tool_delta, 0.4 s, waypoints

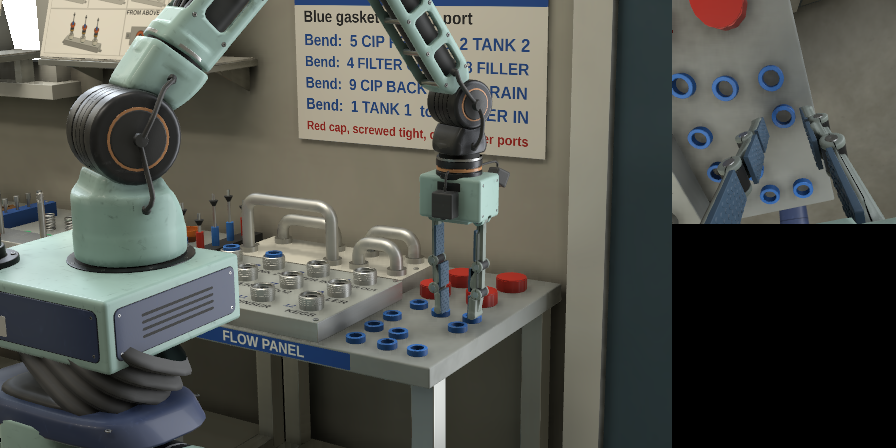R 161 482 1513, 0 100 0, 83 0 -56, 39. Base. Camera 527, -1 24 97, 100 2 0

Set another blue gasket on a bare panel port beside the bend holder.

R500500521 B500500500
